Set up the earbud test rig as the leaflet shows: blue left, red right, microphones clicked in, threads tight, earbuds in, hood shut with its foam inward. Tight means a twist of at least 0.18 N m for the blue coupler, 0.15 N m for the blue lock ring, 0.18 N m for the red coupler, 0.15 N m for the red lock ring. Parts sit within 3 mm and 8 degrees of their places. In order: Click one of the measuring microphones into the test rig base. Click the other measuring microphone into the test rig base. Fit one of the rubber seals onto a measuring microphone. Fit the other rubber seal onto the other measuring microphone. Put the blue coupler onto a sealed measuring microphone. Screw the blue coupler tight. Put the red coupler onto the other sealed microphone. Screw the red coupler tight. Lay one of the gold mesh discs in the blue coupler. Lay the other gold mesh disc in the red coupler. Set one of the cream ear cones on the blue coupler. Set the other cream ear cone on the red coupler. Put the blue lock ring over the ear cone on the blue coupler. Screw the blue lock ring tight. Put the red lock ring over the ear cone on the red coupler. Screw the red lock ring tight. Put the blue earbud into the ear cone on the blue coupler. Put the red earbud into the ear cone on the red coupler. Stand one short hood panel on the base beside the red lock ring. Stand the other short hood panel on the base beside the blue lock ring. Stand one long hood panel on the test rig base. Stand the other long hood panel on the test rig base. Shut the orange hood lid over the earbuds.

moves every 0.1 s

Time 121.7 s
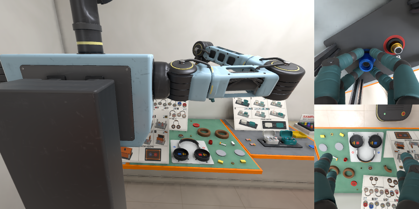C520 R549551414500600500400500503112t519434631i519566631m481566631r481434631e584517350 L373638433495600500590505457008t519512631i519488631m481488631r481512631e339535385

L500500499503428501500
L500500499503427501500
L500500499504427502500
L500499499504427502500
L500499499503427502500
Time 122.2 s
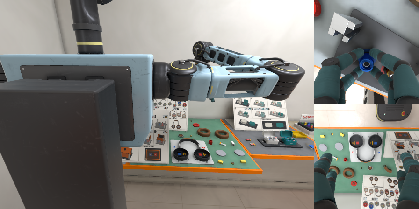C520 R549551414500600500400500503112t519434631i519566631m481566631r481434631e584517350 L373638433495600500585504552008t519512631i519488631m481488631r481512631e339536384

L500500499503427501500
L501500499503427501500e501502500
L501500500504428501500
L501500499504428502500
L500500499504428502500
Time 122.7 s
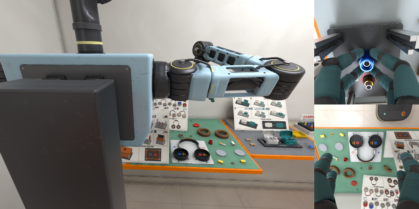C520 R549551414500600500400500503112t519434631i519566631m481566631r481434631e584517349 L373638433495600500504500600008t519512631i519488631m481488631r481512631e339537383

L500499499503427501500
L500499499503427501500
L500499499503427501500
L500500500503427501500e500501500
L500500500504427501500
